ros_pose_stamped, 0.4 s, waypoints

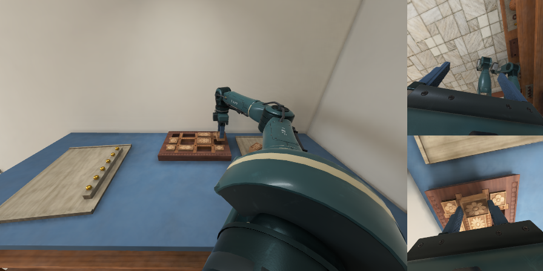R 364 -690 96, 0 1 -100, -59 81 1, 56. L 300 280 148, 1 1 -100, 0 -100 -1, 110. Base. Head -57 30. Camera 79 -76 467, 47 -73 -50, -84 -54 0
right_pose: {position: {x: 0.3642, y: -0.6900, z: 0.0964}, orientation: {x: 0.308, y: -0.951, z: -0.005, w: 0.001}}
right_gripper: {position: 0.0558}
left_pose: {position: {x: 0.2999, y: 0.2797, z: 0.1479}, orientation: {x: -1.000, y: 0.000, z: -0.004, w: 0.003}}
left_gripper: {position: 0.1100}
base: {forward: 0.0000, left: 0.0000, turn_left: 0.000}
head: {pan: -0.999, tilt: 0.522}

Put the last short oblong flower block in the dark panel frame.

right_pose: {position: {x: 0.3782, y: -0.6899, z: 0.0859}, orientation: {x: 0.281, y: -0.960, z: -0.003, w: 0.001}}
right_gripper: {position: 0.0468}
left_pose: {position: {x: 0.2997, y: 0.2799, z: 0.1482}, orientation: {x: -1.000, y: 0.000, z: -0.004, w: 0.003}}
head: {pan: -0.996, tilt: 0.520}
